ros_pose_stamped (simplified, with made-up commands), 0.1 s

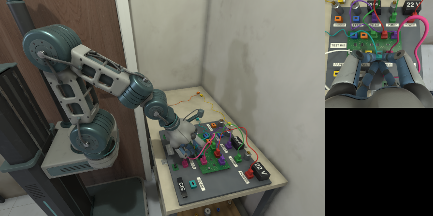R 479 -181 70, 50 1 -86, -61 -71 -36, 13, tips 0 -20 157, 21 0 157, 0 11 154, -13 0 154. Base. Camera 295 -598 562, 14 82 -56, 98 -20 -5
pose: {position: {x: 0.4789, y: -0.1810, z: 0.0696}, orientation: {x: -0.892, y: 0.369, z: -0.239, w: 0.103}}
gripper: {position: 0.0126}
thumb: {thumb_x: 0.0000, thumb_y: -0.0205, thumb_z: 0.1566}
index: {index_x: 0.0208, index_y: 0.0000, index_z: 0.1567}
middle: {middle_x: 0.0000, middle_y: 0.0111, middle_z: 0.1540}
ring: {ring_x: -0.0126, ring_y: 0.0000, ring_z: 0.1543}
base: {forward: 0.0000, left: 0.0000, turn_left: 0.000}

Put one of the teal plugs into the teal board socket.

pose: {position: {x: 0.4795, y: -0.1809, z: 0.0691}, orientation: {x: -0.892, y: 0.369, z: -0.239, w: 0.103}}
gripper: {position: 0.0000}
thumb: {thumb_x: 0.0000, thumb_y: -0.0166, thumb_z: 0.1550}
index: {index_x: 0.0131, index_y: 0.0000, index_z: 0.1534}
middle: {middle_x: 0.0000, middle_y: 0.0105, middle_z: 0.1537}
ring: {ring_x: -0.0116, ring_y: 0.0000, ring_z: 0.1531}
base: {forward: 0.0001, left: 0.0000, turn_left: 0.000}
